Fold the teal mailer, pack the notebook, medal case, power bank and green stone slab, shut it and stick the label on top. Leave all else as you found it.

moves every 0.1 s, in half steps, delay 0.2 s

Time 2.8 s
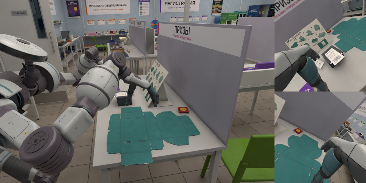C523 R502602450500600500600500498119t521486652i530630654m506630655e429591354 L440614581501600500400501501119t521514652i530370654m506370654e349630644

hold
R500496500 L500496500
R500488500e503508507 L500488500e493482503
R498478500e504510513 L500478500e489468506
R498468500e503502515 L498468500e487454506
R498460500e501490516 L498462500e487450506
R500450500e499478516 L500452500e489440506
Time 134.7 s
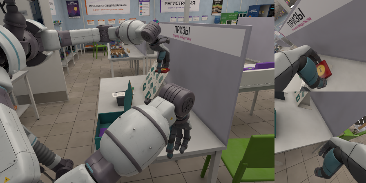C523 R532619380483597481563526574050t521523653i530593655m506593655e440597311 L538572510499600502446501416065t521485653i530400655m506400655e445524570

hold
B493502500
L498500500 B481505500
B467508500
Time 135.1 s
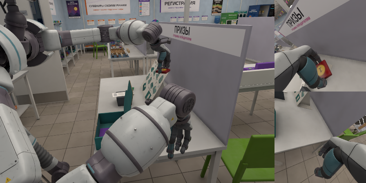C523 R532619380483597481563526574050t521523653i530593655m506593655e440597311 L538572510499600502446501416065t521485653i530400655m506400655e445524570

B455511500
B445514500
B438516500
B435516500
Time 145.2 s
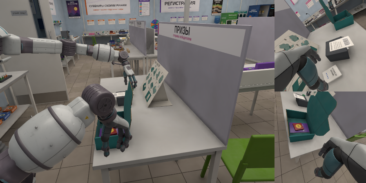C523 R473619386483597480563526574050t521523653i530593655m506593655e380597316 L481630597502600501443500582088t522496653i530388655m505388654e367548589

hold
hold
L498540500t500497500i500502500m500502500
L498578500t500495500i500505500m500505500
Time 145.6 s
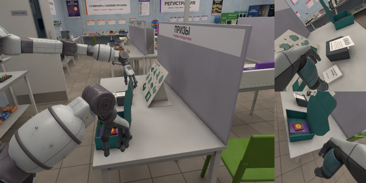C523 R473619385483597480563526574050t521523653i530593655m506593655e380597316 L482630597502600501443500582088t522496653i530388655m505388654e367548588

L496596497t500494500i500503500m500502500
L502576500t500499500m500501500
L500552500t500498500i500502500m500501500
L498536500t500492500i500506500m500503500
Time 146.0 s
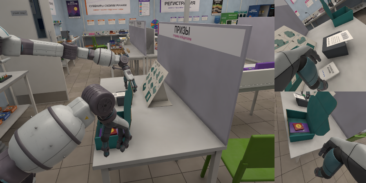C523 R472619386483597480563526574050t521523653i530593655m506593655e380597316 L482642597502600501443501582080t522492653i530391655m505391654e370555584

L498518500t499500500i500501500m500501500
Lm500501500
Lt500503500
hold
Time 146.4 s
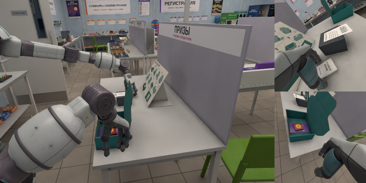C523 R472619385483597481563526574050t521523653i530593655m506593655e380597316 L482649597502600501443501582076t521489653i529393654m505392654e372560580

Lt500503500
Lt500497500i500504500m500503500
Lt500493500i500507500m500507500
Lt500490500i500511500m500510500
Lt500488500i500513500m500511500
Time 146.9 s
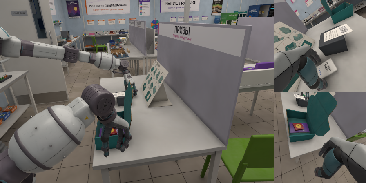C523 R472619385483597481563526574050t521523653i530593655m506593655e380597316 L482649597502600500443501582076t521490653i529394654m506393654e372560581

Lt500488500i501512500m500511500
Lt501489500i501512500m500510500
Lt501501500i500503500m500499500
Lt501494499i500501499m500500499
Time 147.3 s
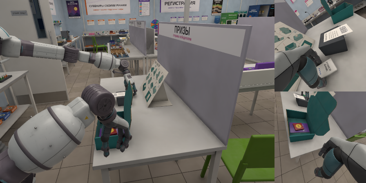C523 R472619385483597481563526574050t521523653i530593655m506593655e380597316 L482648597502600500443501582058t521483653i529402655m506406654e372560581

Lt501486498i500505499m501503498
Lt502481497i500508499m501506498
Lt501483498i500509499
Lt501482498i499512499m500510499
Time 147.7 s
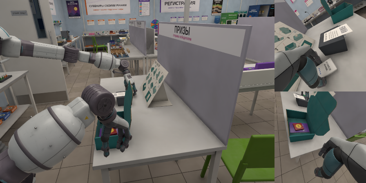C523 R472619385483597481563526574050t521523653i530593655m506593655e380597316 L482649597502600501443501582055t521481653i530405654m506406654e372560581

hold
Lm500511498
hold
L499510504
L499498504e497488506
L499482504e491478515
L499452504e483466525
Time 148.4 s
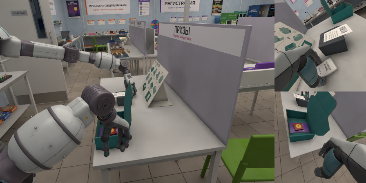C523 R472619385483597481563526574050t521523653i530593655m506593655e380597316 L482648597502600500443501582053t521480653i529407654m506407655e372560581

L500426500t500480497m500509498e475456532
L499402496e472446537
L498396491500502500500e473446533
L498384487500504500500e473442531
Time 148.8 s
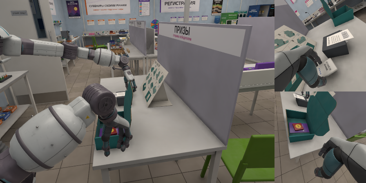C523 R473619386483597480563526574050t521523653i530593655m506593655e380597316 L482638597502600501443500582053t521480653i529407654m505408655e369553585

L498380481498506500500e476440528
L494386460498506498500
L490396435500508498500
L484428407500508498500
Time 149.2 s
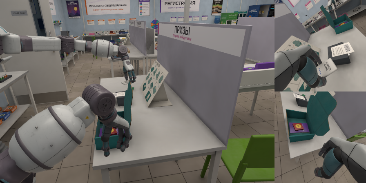C523 R473619386483597481563526574050t521523653i530593655m506593655e380597316 L481615594503600501445500584053t521480653i529407654m505408655e363542592

L482460386500508500500e474474517
L480488376498508500500e481484513
L480494372498508498500e486488509
L478500373498508498500e489496506
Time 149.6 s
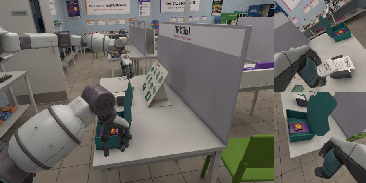C523 R472619386483597481563526574050t521523653i530593655m506593655e380597316 L477602575504600503450500586053t521480653i529407654m505408655e356534597

L476500373498508498500e498496502
L478500373498508498500e507494497
L478502373500508500500e514496492
L478500371500508500500e520496490
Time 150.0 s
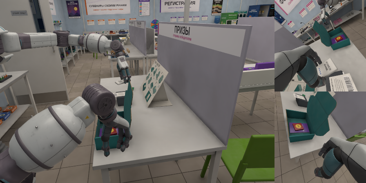C523 R473619386483597480563526574050t521523653i530593655m506593655e380597316 L473602546506600503455501589053t521480653i529407654m505408655e354531598

L478498371498508498500e525494487
L476502373498506498500e527494485
L478498373498506498500e534494480
L478498373500508498500e540494475
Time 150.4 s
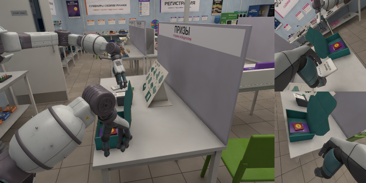C523 R473619386483597480562526574050t521523653i530593655m506593655e380597316 L469603524507600503459500591053t521480653i529407654m505408655e358531597

L478500371500508498500e547492470
L478498373500508498500e549490467
L476502373498508500500t499480497m501509498e552492463
L478498373498508498500e555492458
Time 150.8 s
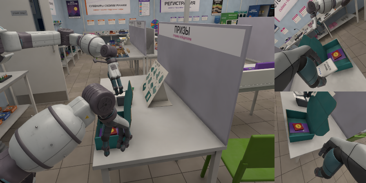C523 R473619386483597480563526574050t521523653i530593655m506593655e380597316 L464602498509600503463500593053t521480653i529407654m505408655e365529592

L478502375500508498500e558492452
L478524382500508498500e559504448
L480550394500508498500e555518448
L486586426498508498500e543540456
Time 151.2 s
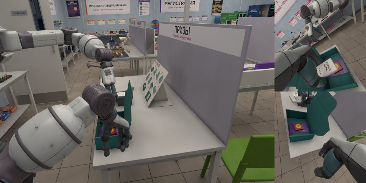C523 R473619386483597480563526574050t521523653i530593655m506593655e380597316 L460603473510599503468500595053t520480653i529407654m506407655e377527583

L490602457498508498500e529552469
L495576485498506498500
L499532496
hold
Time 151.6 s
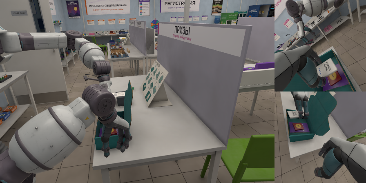C523 R473620385483597480562526574050t521523653i530593655m506593655e380597316 L457621459511599503474500597053t520480653i529407654m506407655e387535573

hold
L498500500
L508520502499500504500
L524558505498500512500
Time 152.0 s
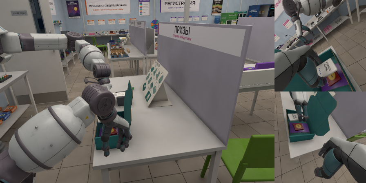C523 R472619385483597480563526574050t521523653i530593655m506593655e380597316 L457621459512599503474501597053t520480653i529407654m506407655e387535573

L527586505497500516500
L520588504497500514500e512558472
L508570500496500507500e506540481
L500548500
